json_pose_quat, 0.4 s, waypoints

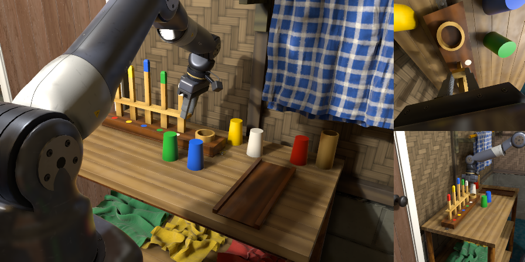R 684 157 105, 1 27 -96, -100 -1 -1, 29. Base. Camera -135 -358 466, 79 46 -40, 51 -86 2
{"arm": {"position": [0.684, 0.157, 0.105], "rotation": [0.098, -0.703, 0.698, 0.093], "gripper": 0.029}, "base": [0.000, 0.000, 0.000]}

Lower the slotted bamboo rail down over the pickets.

{"arm": {"position": [0.684, 0.157, 0.103], "rotation": [0.094, -0.706, 0.696, 0.089], "gripper": 0.046}}
